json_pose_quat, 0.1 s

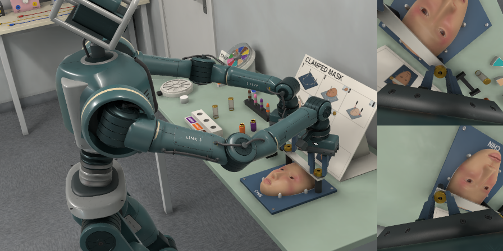R 608 -125 89, 2 -1 -100, -75 66 -2, 27. L 575 43 85, 0 1 -100, -72 69 1, 28. Base. Camera 64 -1430 1024, 11 87 -47, 98 -18 -11
{"right": {"position": [0.608, -0.125, 0.089], "rotation": [0.006, -0.409, 0.912, -0.006], "gripper": 0.027}, "left": {"position": [0.575, 0.043, 0.085], "rotation": [0.001, -0.392, 0.920, 0.003], "gripper": 0.028}, "base": [0.000, 0.000, 0.000]}

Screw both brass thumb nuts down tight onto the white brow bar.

{"right": {"position": [0.608, -0.124, 0.090], "rotation": [0.006, -0.394, 0.919, -0.005], "gripper": 0.000}, "left": {"position": [0.576, 0.043, 0.086], "rotation": [0.001, -0.377, 0.926, 0.003], "gripper": 0.000}}
